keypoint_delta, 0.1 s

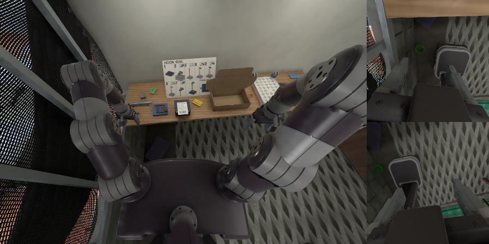R 347 560 296, 0 100 0, 100 0 0, 94. L -328 733 419, 0 100 0, 99 0 -10, 73. Base. Head 0 60. Camera 906, 0 87 50, 100 0 0

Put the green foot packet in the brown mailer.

R500500499 L500500499 B504500499
